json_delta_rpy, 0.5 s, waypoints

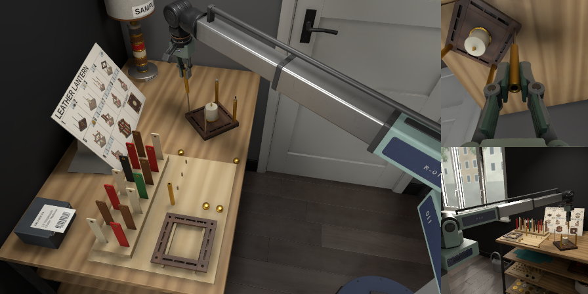R 907 -499 223, -1 -4 -100, 97 -25 0, 13. Base. Camera 604 458 917, 12 -66 -74, -98 -19 1

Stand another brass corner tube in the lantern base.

{"arm": {"position": {"x": -1.4, "y": -4.3, "z": -62.3}, "rotation": {"roll": 2.3, "pitch": -0.9, "yaw": 0.0}, "grip": 0.06}}
